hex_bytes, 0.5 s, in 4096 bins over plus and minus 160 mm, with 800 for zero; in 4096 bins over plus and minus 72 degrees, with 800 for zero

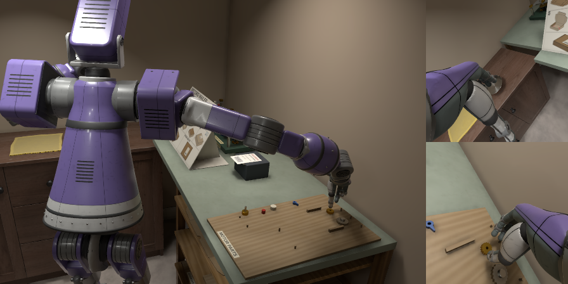R 452 662 1054, 0 100 0, 52 0 85, 30, tips 15 24 124, 24 69 126, 6 69 125, -10 40 66. L -489 480 1480, 0 100 0, -3 0 -100, 96, tips 15 12 123, 21 -106 124, 4 -106 125, -13 -107 122. Base. Camera 725, 2 39 92, 100 -4 0

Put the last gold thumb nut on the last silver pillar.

8098069AF800800800B13800800800800800800800800800800800800800800800800800800000800800800800800800800800800800800800800800800
